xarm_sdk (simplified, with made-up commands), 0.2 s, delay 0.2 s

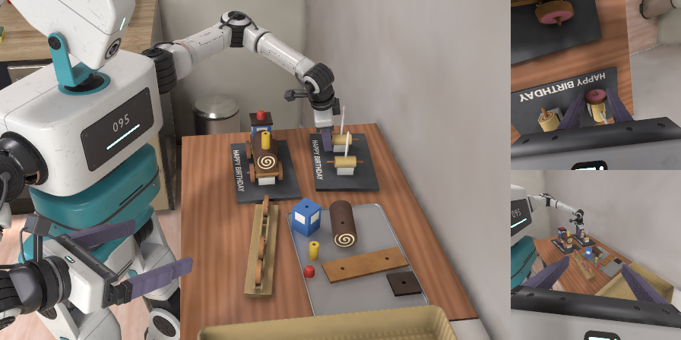R 400 -222 319, 21 91 -35, 98 -21 4, 128. L 374 573 46, 0 37 -93, -45 83 33, 51. Base. Camera 846 -671 929, -40 69 -60, 87 49 -2
right.set_servo_cartesian([400.2, -221.7, 319.2, 173.3, -69.6, 84.1])
right.set_gripper_position(850)
left.set_servo_cartesian([373.6, 572.6, 46.1, 160.5, 9.3, -155.0])
left.set_gripper_position(336)
base.move(0.0, 0.0, 0.0)

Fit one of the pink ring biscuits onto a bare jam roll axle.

right.set_servo_cartesian([400.1, -221.7, 319.2, 173.3, -69.6, 84.1])
left.set_servo_cartesian([374.5, 573.0, 46.1, 160.4, 9.5, -155.0])
left.set_gripper_position(436)
